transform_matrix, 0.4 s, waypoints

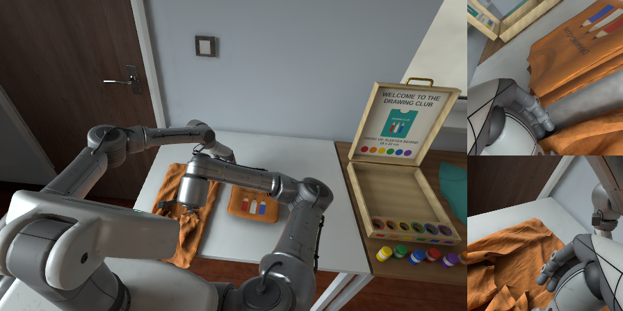R 463 11 118, -1 0 -100, 95 30 -1, 30, tips 15 27 134, 25 74 135, 6 74 135, -11 75 132. L 732 -54 20, -1 3 -100, -14 99 3, 26, tips 15 -29 134, 25 -72 136, 7 -72 135, -12 -72 131. Base. Camera -32 -180 863, 71 8 -70, 14 -99 4
right matrix: -0.304 0.953 -0.007 0.463 0.953 0.304 0.003 0.011 0.005 -0.005 -1.000 0.118; gripper: 0.030; thumb: 0.015 0.027 0.134; index: 0.025 0.074 0.135; middle: 0.006 0.074 0.135; ring: -0.011 0.075 0.132
left matrix: -0.991 -0.137 -0.007 0.732 -0.137 0.990 0.031 -0.054 0.002 0.032 -0.999 0.020; gripper: 0.026; thumb: 0.015 -0.029 0.134; index: 0.025 -0.072 0.136; middle: 0.007 -0.072 0.135; ring: -0.012 -0.072 0.131
base: 0.000 0.000 0.000

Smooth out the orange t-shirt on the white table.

right thumb: 0.015 0.028 0.134; index: 0.024 0.074 0.136; middle: 0.007 0.074 0.135
left matrix: -0.991 -0.137 -0.004 0.732 -0.137 0.990 0.031 -0.053 0.000 0.031 -1.000 0.019; gripper: 0.023; thumb: 0.016 -0.032 0.134; index: 0.025 -0.068 0.136; middle: 0.007 -0.068 0.135; ring: -0.012 -0.069 0.131
